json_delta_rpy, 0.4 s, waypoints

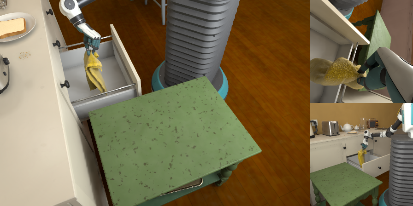R 506 -363 677, 49 9 -87, -45 87 -17, 0, tips 8 35 125, 17 49 125, 6 45 63, -10 43 56, -22 42 51. Camera 1096 311 1383, -53 -29 -80, -48 88 0

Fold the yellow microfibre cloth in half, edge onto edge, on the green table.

{"arm": {"position": {"x": 17.0, "y": 14.7, "z": 0.9}, "rotation": {"roll": -8.2, "pitch": 1.7, "yaw": 13.7}, "thumb": {"thumb_x": 7.5, "thumb_y": 14.0, "thumb_z": -4.0}, "index": {"index_x": 2.4, "index_y": -13.2, "index_z": -5.7}, "middle": {"middle_x": 0.0, "middle_y": -0.5, "middle_z": 0.4}, "ring": {"ring_x": -0.1, "ring_y": -0.4, "ring_z": 0.1}, "little": {"little_x": 0.3, "little_y": 0.0, "little_z": 0.0}}}
